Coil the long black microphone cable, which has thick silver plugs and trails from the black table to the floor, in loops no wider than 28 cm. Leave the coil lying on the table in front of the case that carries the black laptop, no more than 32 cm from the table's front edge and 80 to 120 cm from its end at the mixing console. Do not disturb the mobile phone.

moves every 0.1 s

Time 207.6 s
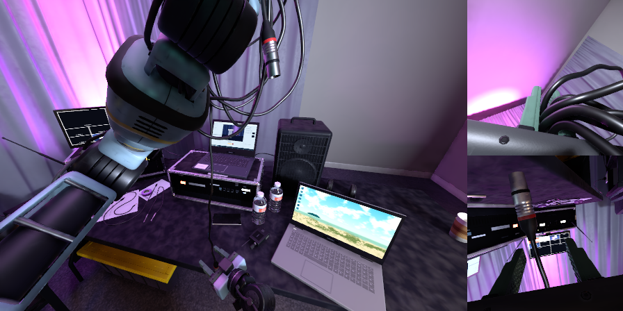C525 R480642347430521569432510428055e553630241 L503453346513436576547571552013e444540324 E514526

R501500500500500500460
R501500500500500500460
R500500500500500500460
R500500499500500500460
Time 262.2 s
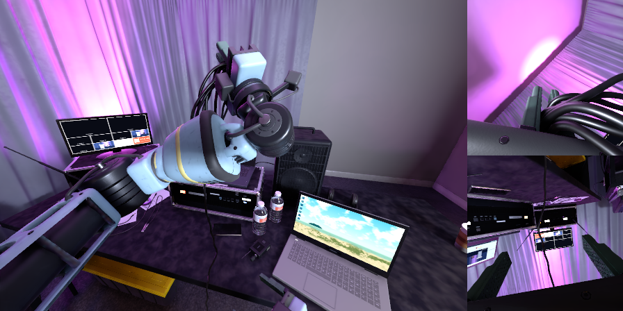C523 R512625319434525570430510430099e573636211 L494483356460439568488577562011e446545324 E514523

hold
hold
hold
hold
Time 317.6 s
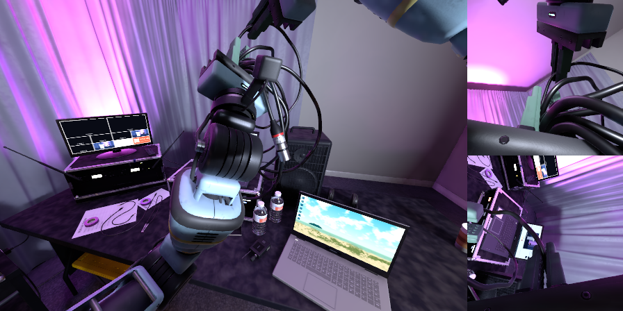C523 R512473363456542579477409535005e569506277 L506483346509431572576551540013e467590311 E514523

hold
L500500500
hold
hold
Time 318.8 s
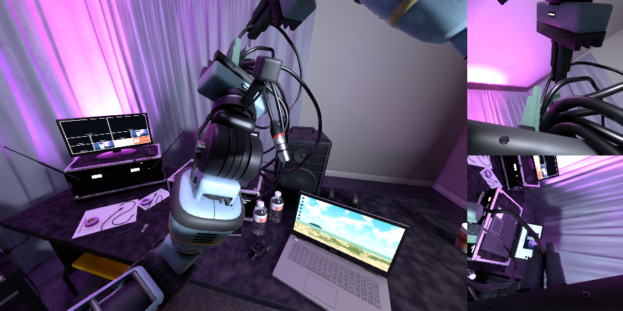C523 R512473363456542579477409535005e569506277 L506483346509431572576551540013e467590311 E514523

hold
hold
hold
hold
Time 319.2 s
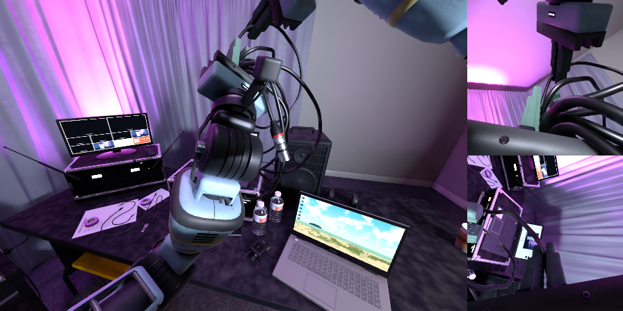C523 R512473363456542579477409535005e569506277 L506483346509431572576551540013e467590311 E514523

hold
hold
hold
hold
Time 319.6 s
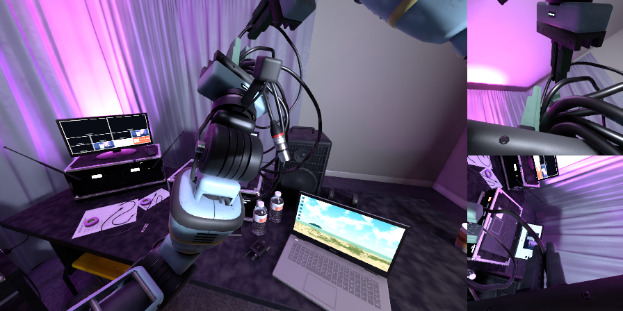C523 R512473363456542579477409535005e569506277 L506483346509431572576551540013e467590311 E514523

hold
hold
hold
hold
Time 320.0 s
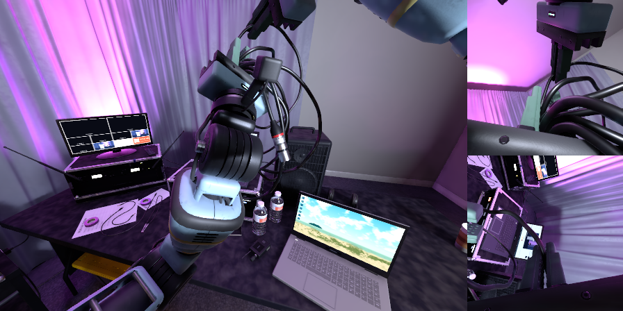C523 R512473363456542579477409535005e569506277 L506483346509431572576551540013e467590311 E514523

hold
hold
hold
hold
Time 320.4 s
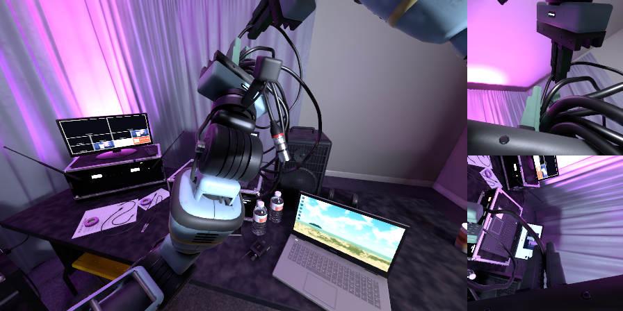C523 R512473363456542579477409535005e569506277 L506483346509431572576551540013e467590311 E514523

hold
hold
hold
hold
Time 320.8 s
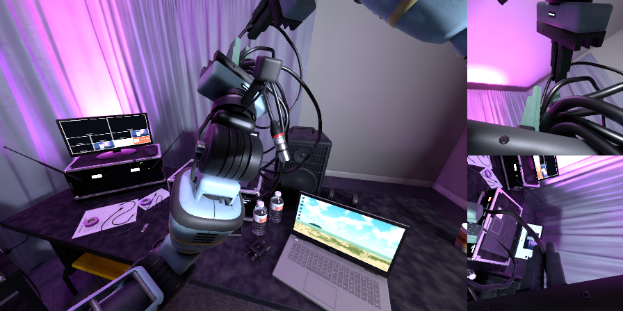C523 R512473363456542579477409535005e569506277 L506483346509431572576551540013e467590311 E514523

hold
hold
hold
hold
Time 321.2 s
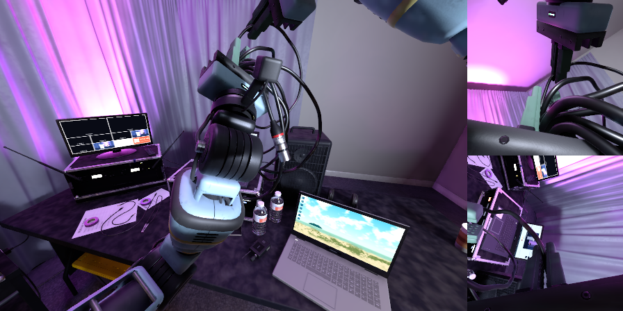C523 R512473363456542579477409535005e569506277 L506483346509431572576551540013e467590311 E514523

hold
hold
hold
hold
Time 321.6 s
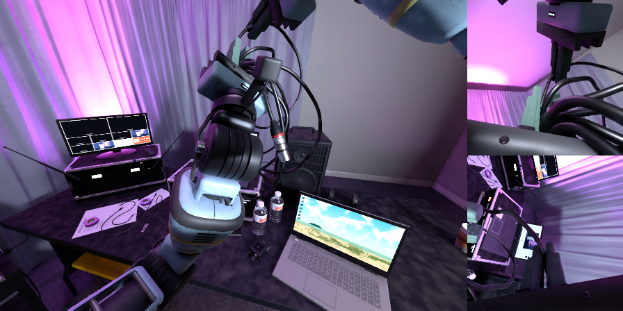C523 R512473363456542579477409535005e569506277 L506483346509431572576551540013e467590311 E514523

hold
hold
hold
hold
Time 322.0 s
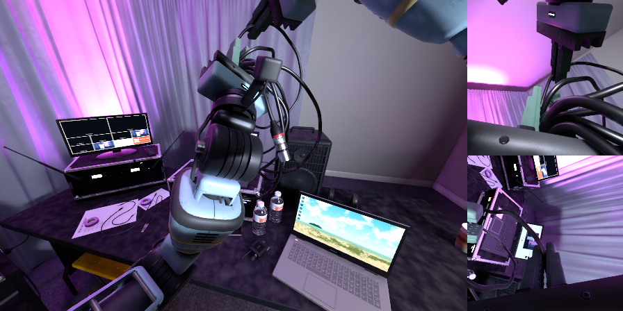C523 R512473363456542579477409535005e569506277 L506483346509431572576551540013e467590311 E514523

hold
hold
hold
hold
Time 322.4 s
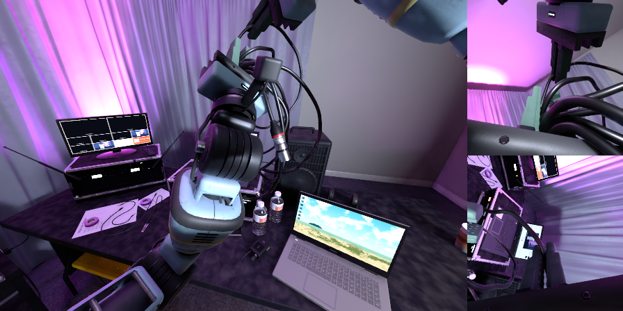C523 R512473363456542579477409535005e569506277 L506483346509431572576551540013e467590311 E514523

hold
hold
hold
R518503498
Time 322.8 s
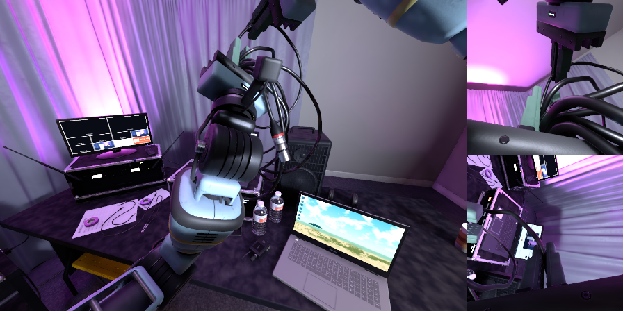C523 R512473363456542579477409535005e569506277 L506483346509431572576551540013e467590311 E514523

R536506497
R545508495
R543508491
R539508485
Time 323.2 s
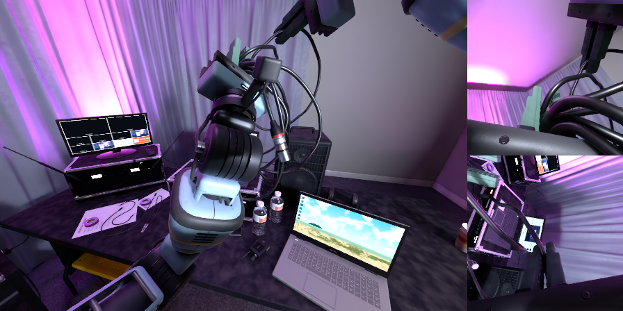C523 R529476361456542580477409535005e585512277 L506483346509431572576551540013e467590311 E514523

R536508480 L498499499500499500521
R533507476
R529506472
R523505469e528512489
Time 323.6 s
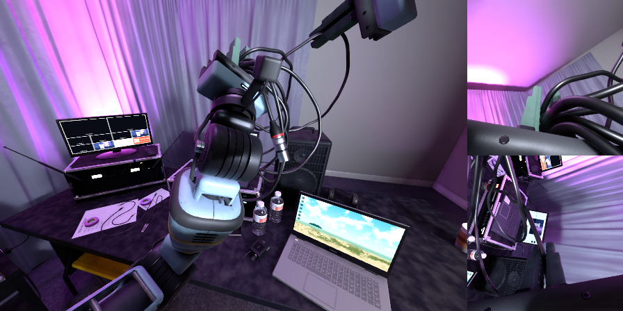C523 R544479350456542580477409535005e601518273 L506483346509431572576551540013e467590311 E514523

R517504469e523510490
R509502480
R503502494
hold
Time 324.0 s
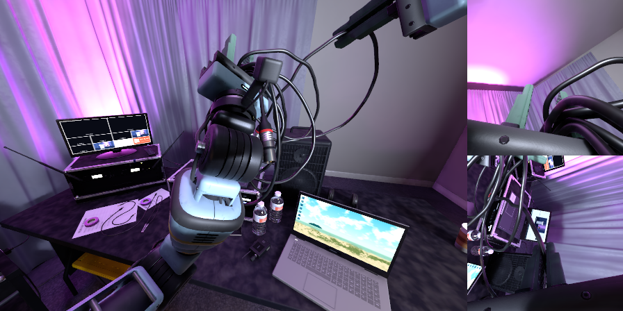C523 R549481342456542579477409535005e608521270 L506483346509431572576551540034e467590311 E514523

hold
hold
L501500500500500500466
L500500500
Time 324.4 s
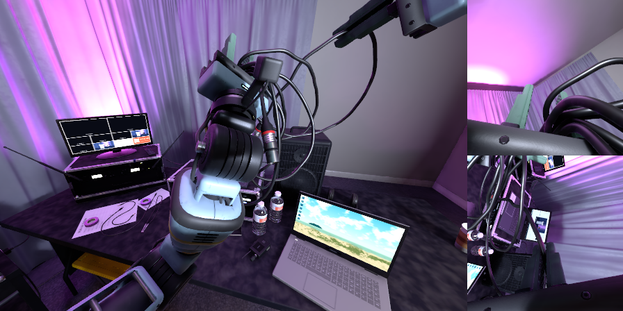C523 R549481342456542579477409535005e608521270 L506483346509431571576551541030e467590311 E514523

hold
hold
L500499500
hold
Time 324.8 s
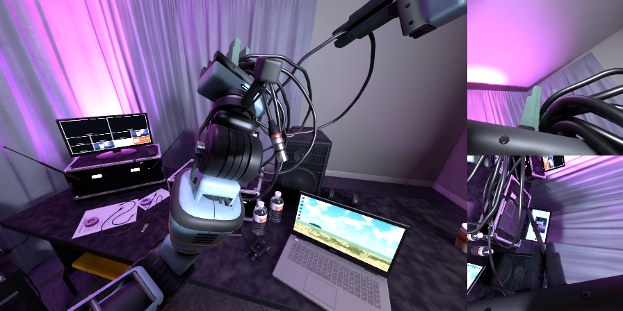C523 R549481342456542579477409535005e608521270 L506483346509431572576551541013e467590311 E514523

hold
hold
hold
hold
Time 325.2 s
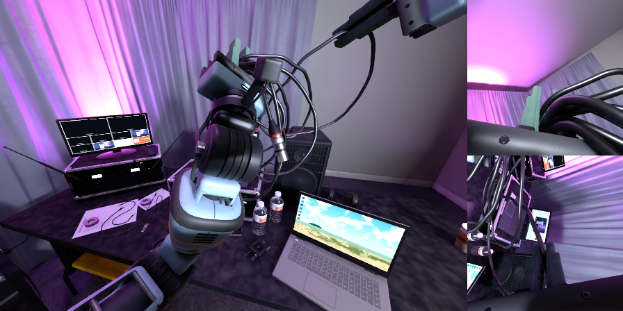C523 R549481342456542579477409535005e608521270 L506483346509431572576551541013e467590311 E514523

R500499499
L500499500
R500499499
hold
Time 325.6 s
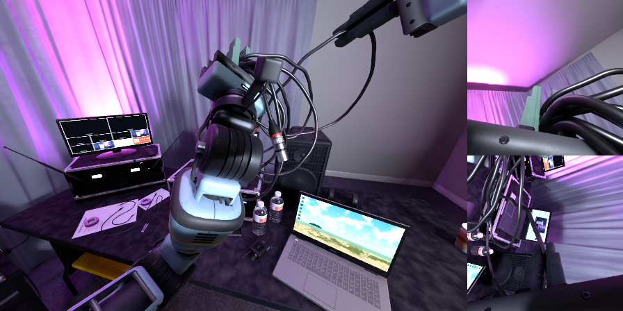C523 R549481342456542579477409535005e608520270 L506483346509431572576551541013e467590311 E514523

hold
hold
hold
hold
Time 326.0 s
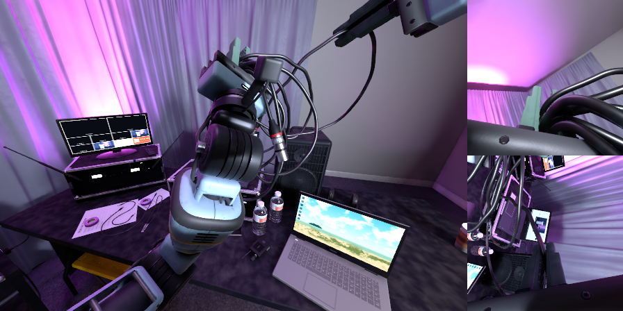C523 R549481342456542579477409535005e608520270 L506483346509431572576551541013e467590311 E514523

R490495514
R480491528
R474490532
R473490530
